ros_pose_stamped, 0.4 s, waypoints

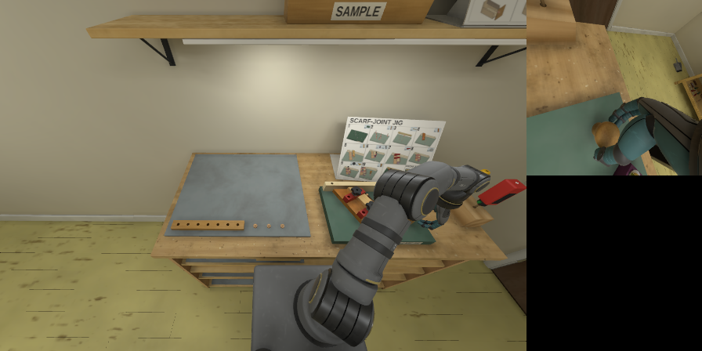R 341 -424 954, 44 23 -87, -78 -39 -50, 44, tips 13 10 105, 20 67 105, 6 66 105. Base. Head 0 49. Camera 18 158 1544, 66 0 -75, 0 -100 0
pose: {position: {x: 0.3413, y: -0.4235, z: 0.9535}, orientation: {x: -0.822, y: 0.508, z: -0.133, w: 0.220}}
gripper: {position: 0.0437}
thumb: {thumb_x: 0.0128, thumb_y: 0.0103, thumb_z: 0.1046}
index: {index_x: 0.0201, index_y: 0.0667, index_z: 0.1054}
middle: {middle_x: 0.0057, middle_y: 0.0664, middle_z: 0.1052}
base: {forward: 0.0000, left: 0.0000, turn_left: 0.000}
head: {pan: 0.000, tilt: 0.849}

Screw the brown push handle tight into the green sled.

pose: {position: {x: 0.3444, y: -0.4264, z: 0.9539}, orientation: {x: -0.966, y: 0.005, z: -0.002, w: 0.259}}
gripper: {position: 0.0436}
thumb: {thumb_x: 0.0128, thumb_y: 0.0113, thumb_z: 0.1046}
index: {index_x: 0.0201, index_y: 0.0674, index_z: 0.1054}
middle: {middle_x: 0.0057, middle_y: 0.0676, middle_z: 0.1052}
